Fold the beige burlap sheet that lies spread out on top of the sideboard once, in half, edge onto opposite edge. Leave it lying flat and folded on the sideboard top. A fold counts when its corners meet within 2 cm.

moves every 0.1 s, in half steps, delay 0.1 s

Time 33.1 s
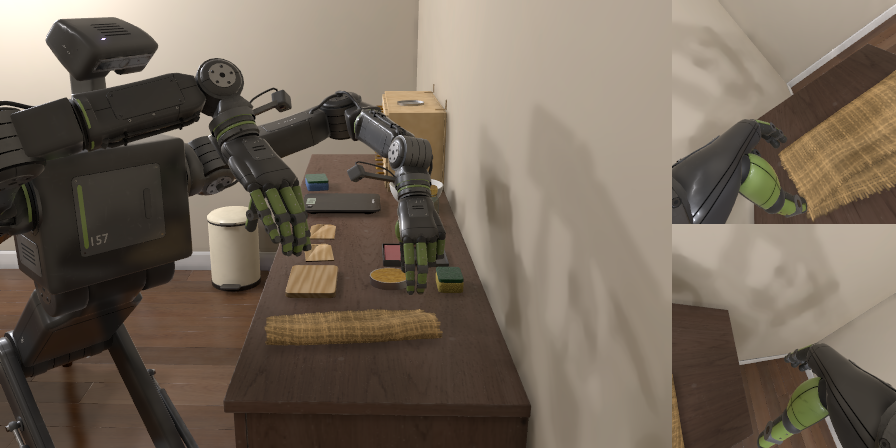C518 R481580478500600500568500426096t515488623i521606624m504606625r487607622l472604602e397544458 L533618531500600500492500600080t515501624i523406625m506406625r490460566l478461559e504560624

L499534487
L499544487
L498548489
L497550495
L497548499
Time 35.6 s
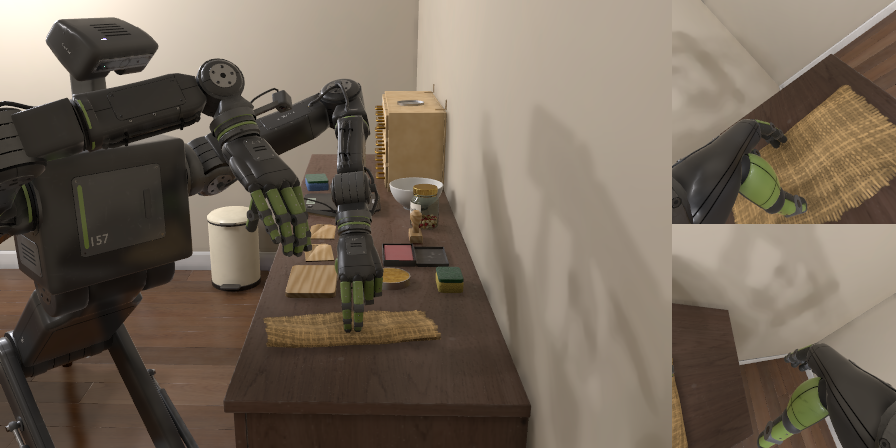C518 R481580478499600500568501426096t515488623i521606624m504606625r487607622l472604602e397544459 L504629526500600500492500600080t515501624i523406625m506406625r490460566l478461559e503551620

L399486491e497472476
L403514491e509488462
L433540494
L465554496
L486550499
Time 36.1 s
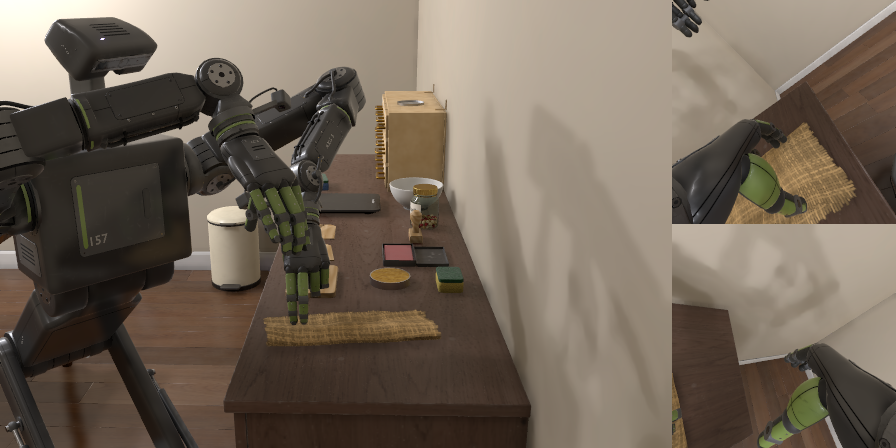C518 R481580478500600500568500426096t515488623i521606624m504606625r487607622l472604602e398544459 L482631524500600500492500600080t515501624i523406625m506406625r490460566l478461559e505550611

L496536500
L497518499
hold
L498504501m500499500
Lt501499500
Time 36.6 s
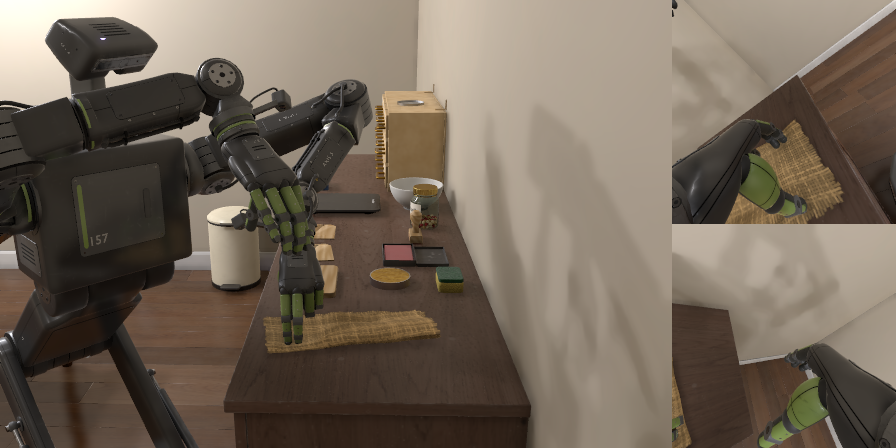C518 R481580479500600500568500426096t515488623i521606624m504606625r487607622l472604602e398544459 L481637524500600499492501600080t514501624i523406625m506406625r490460566l478461559e507553609

L500500500
L500474500
L503444501t501505500i500494500m500493500
L508418509t500511499i500488499m500487500e465454542
L513406522m500489500e458466565
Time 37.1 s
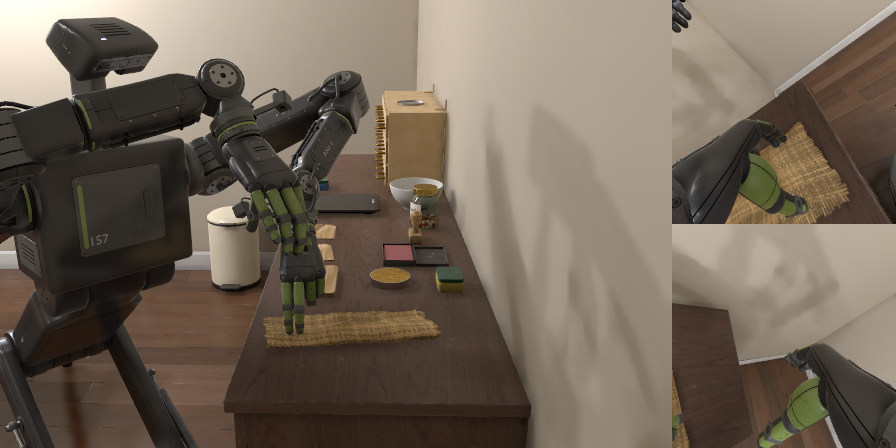C518 R481580478499600500568501426096t515488623i521606624m504606625r487607622l472604602e398544459 L482627524500600500492500600092t515506624i524399625m506400625r490460566l478461559e503546614

L521408539t500506499i500495499e460498585
L526416550e468536594
L529426560e478574591
L531434563
L524446555
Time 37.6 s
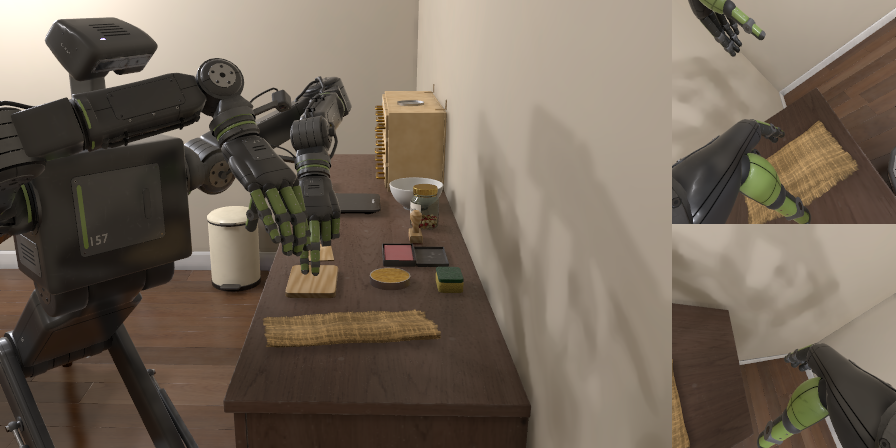C518 R481580479500600500568501427096t515488623i521606624m504606625r487607622l472604602e398544459 L489607536500600499492501600096t515512623i524394624m506394625r490460566l478461559e496554634

L520460544503500501500
L511478526
L502492508
hold
hold
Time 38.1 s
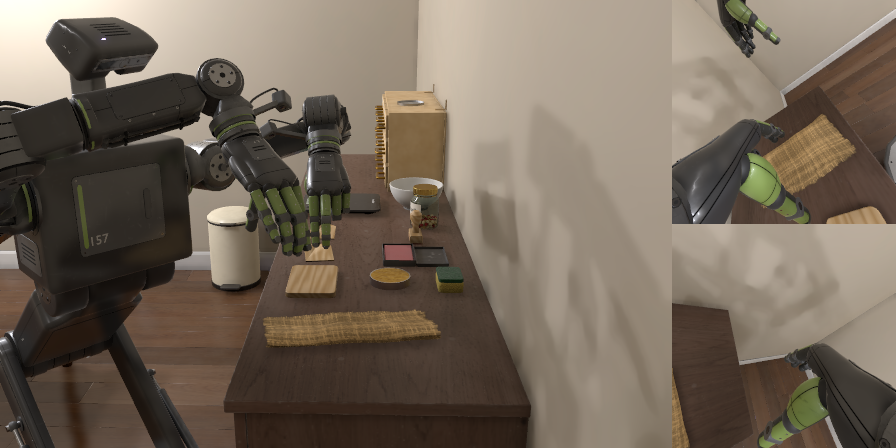C518 R481580478500600500568501426096t515488623i521606624m504606625r487607622l472604602e397544458 L493600544500600500492500600096t515512623i524394624m506394625r490460566l478461559e495570641

hold
hold
hold
hold
hold
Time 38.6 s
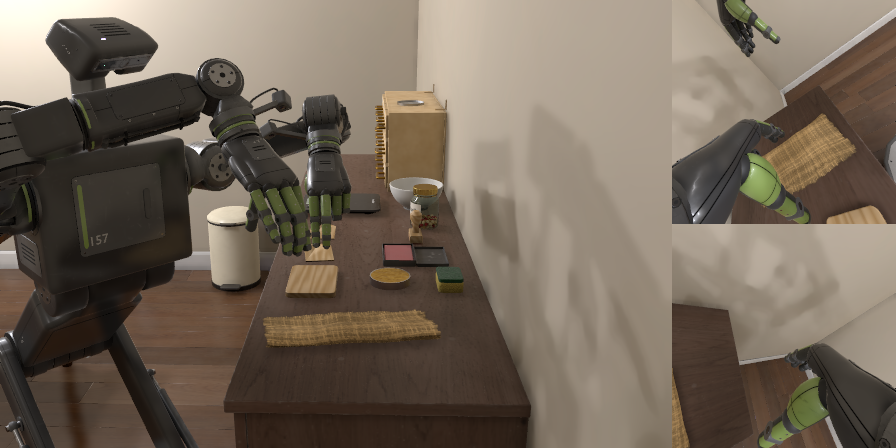C518 R481580478500600500568500426096t515488623i521606624m504606625r487607622l472604602e397544458 L493600544500600500492500600096t515512623i524394624m506394625r490460566l478461559e495570641

hold
hold
hold
hold
hold
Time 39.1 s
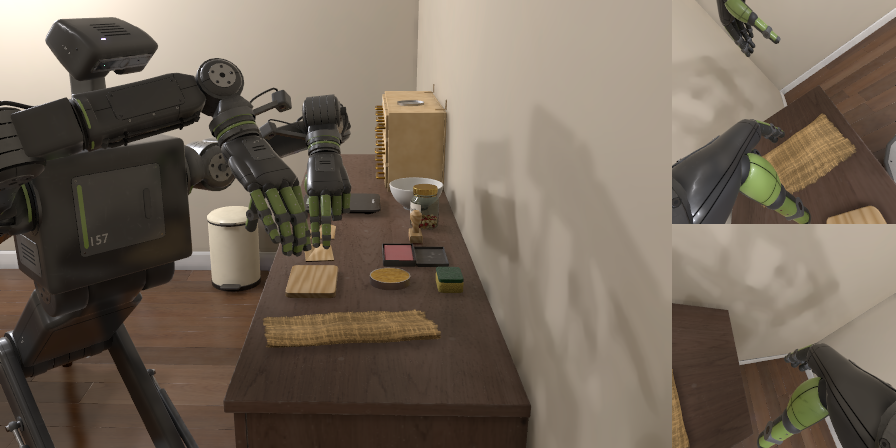C518 R481580478500600500568500426096t515488623i521606624m504606625r487607622l472604602e397544458 L493600544500600500492500600096t515512623i524394624m506394625r490460566l478461559e495570641

done
